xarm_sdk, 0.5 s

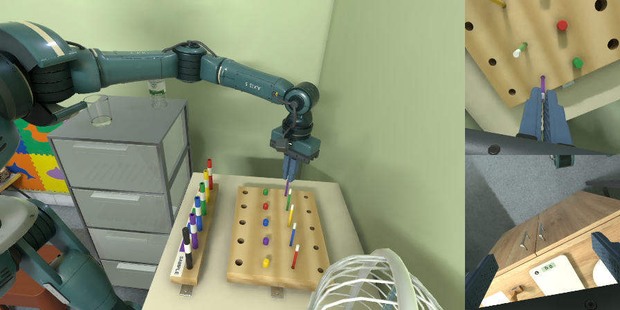R 306 -295 312, 0 0 -100, 0 100 0, 110. L 502 460 68, 0 0 -100, -92 40 0, 5. Base. Camera 568 -106 483, -31 78 -54, 93 38 2
right.set_servo_cartesian([306.0, -294.7, 312.1, 180.0, 0.0, 179.9])
right.set_gripper_position(850)
left.set_servo_cartesian([502.0, 460.0, 67.9, -179.9, 0.0, -113.5])
left.set_gripper_position(37)
base.move(0.0, 0.0, 0.0)

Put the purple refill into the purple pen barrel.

left.set_servo_cartesian([501.6, 458.7, 97.9, -179.9, 0.0, -113.4])
left.set_gripper_position(0)
base.move(0.0, -0.2, 0.0)
